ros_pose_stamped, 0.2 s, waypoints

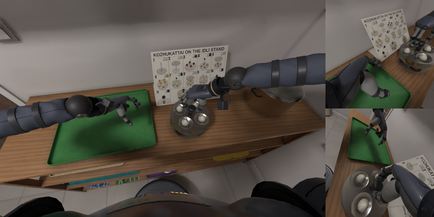R 452 -155 163, 0 -1 -100, 44 90 -1, 36, tips 15 21 124, 24 73 125, 6 72 125, -10 40 66, -21 39 58. L 441 104 151, -15 -48 -86, -95 31 0, 76, tips 15 -1 124, 24 -92 125, 6 -92 125, -10 -40 66, -21 -39 60. Base. Head -3 55. Camera 122 -3 641, 57 -4 -82, -6 -100 0
right_pose: {position: {x: 0.4521, y: -0.1555, z: 0.1634}, orientation: {x: 0.224, y: 0.975, z: -0.004, w: 0.003}}
right_gripper: {position: 0.0360}
right_thumb: {thumb_x: 0.0150, thumb_y: 0.0215, thumb_z: 0.1243}
right_index: {index_x: 0.0238, index_y: 0.0727, index_z: 0.1252}
right_middle: {middle_x: 0.0064, middle_y: 0.0723, middle_z: 0.1255}
right_ring: {ring_x: -0.0102, ring_y: 0.0400, ring_z: 0.0661}
right_little: {little_x: -0.0213, little_y: 0.0389, little_z: 0.0583}
left_pose: {position: {x: 0.4411, y: 0.1045, z: 0.1513}, orientation: {x: 0.568, y: -0.780, z: 0.155, w: 0.211}}
left_gripper: {position: 0.0761}
left_thumb: {thumb_x: 0.0150, thumb_y: -0.0009, thumb_z: 0.1245}
left_index: {index_x: 0.0241, index_y: -0.0920, index_z: 0.1252}
left_middle: {middle_x: 0.0064, middle_y: -0.0920, middle_z: 0.1254}
left_ring: {ring_x: -0.0099, ring_y: -0.0405, ring_z: 0.0658}
left_little: {little_x: -0.0211, little_y: -0.0392, little_z: 0.0598}
base: {forward: 0.0000, left: 0.0000, turn_left: 0.000}
head: {pan: -0.060, tilt: 0.960}

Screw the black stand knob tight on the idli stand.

right_pose: {position: {x: 0.4522, y: -0.1565, z: 0.1623}, orientation: {x: 0.112, y: 0.994, z: -0.004, w: 0.003}}
right_gripper: {position: 0.0358}
right_index: {index_x: 0.0237, index_y: 0.0727, index_z: 0.1252}
right_middle: {middle_x: 0.0064, middle_y: 0.0722, middle_z: 0.1254}
right_ring: {ring_x: -0.0102, ring_y: 0.0400, ring_z: 0.0664}
right_little: {little_x: -0.0206, little_y: 0.0390, little_z: 0.0597}
left_pose: {position: {x: 0.4409, y: 0.1035, z: 0.1515}, orientation: {x: 0.568, y: -0.780, z: 0.154, w: 0.211}}
left_gripper: {position: 0.0762}
left_middle: {middle_x: 0.0064, middle_y: -0.0922, middle_z: 0.1254}
left_ring: {ring_x: -0.0099, ring_y: -0.0404, ring_z: 0.0658}
left_little: {little_x: -0.0208, little_y: -0.0393, little_z: 0.0598}
base: {forward: 0.0001, left: 0.0001, turn_left: 0.000}
